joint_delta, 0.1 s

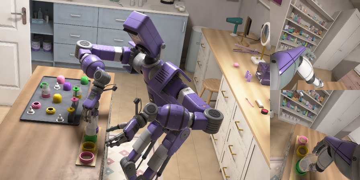R joints 123 24 -99 118 58 -67 72, 450 61 146, 0 0 -100, 85 52 0, 36, tips 14 18 125, 23 69 125, 6 70 126, -10 43 56. L joints -24 79 49 132 24 -53 142, 512 380 258, 82 -40 -42, -44 -90 0, 80, tips 15 1 124, 24 -95 126, 6 -94 126, -10 -40 66. Torso joints 439. Base. Camera 1128 1507 1155, -48 -75 -46, -86 49 10

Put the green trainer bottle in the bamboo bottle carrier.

R485498492499479504506485t501514498i499494498m500493498r500500500 L500500500500500500500501t500500500i500499500m500499500r500500499 B500500500
